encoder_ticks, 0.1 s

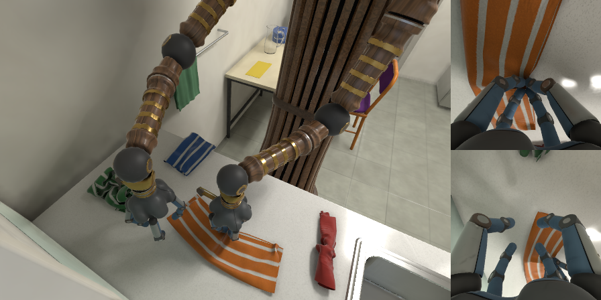R joints 16 54 -69 54 50 -84 -109, 811 -108 1010, 0 0 -100, -80 60 0, 70, tips 0 -45 179, 45 0 179, 0 44 179, -45 0 179. L joints -21 20 5 78 -2 -95 69, 670 63 931, 3 0 -100, -60 -80 -2, 5, tips 0 10 180, 13 -1 179, -2 -15 178, -11 -2 179. Torso joints 637. Camera 936 250 1701, -53 -40 -75, -61 79 0
2233,2666,1262,2668,2615,1094,805,70,0,-45,179,45,0,179,0,44,179,-45,0,179,1813,2270,2104,2931,2022,963,2830,5,0,10,180,13,-1,179,-2,-15,178,-11,-2,179,637

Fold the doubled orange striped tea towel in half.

2205,2671,1269,2651,2615,1098,815,70,0,-45,179,45,0,179,0,45,179,-44,0,179,1807,2241,2097,2971,2007,992,2840,0,0,-7,169,-8,0,165,1,6,165,12,0,164,637
